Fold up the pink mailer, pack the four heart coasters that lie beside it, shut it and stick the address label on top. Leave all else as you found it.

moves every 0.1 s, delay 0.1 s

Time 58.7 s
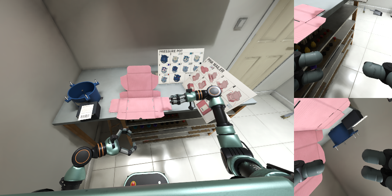C549 R535614348405530508476446419044t500469629i512530630m488530631e593618267 L482636296581537544548500412046t500532629i512468630m488469630e430622191 E497548

R488507495485507504500t500493509i500507511m500508511 L501502522510507506500
R483511494479511506500t500490512i500506510 L502504534515511509500i500505500
R481512495476513507500t500493509i500506507m500506507 L503505539517513511500t500497500i500505500m500505500
R481513494474514507500i500504504m500504504 L503504541518514512500i500505500
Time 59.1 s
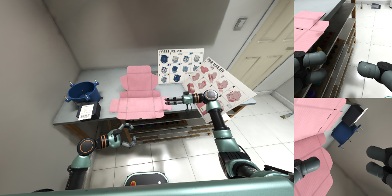C549 R530617347404526513472428436060t500460640i512538641m488538641e591620263 L482637306583538541536518409035t500526629i512473630m488473630e433627201 E497548

R481513494475513507500t500498502i500503502m500503502 L503503541517514512500t500498500i500505500m500505500
R482513493475513508500t500499500 L503502541517514512500t500498500i500505500m500504500
R482513493475513508500t500500499 L503502541517514512500t500497500i500505500m500504500
R482513492475513508500t500501499 L503502541517514513500t500497500i500505500m500504500
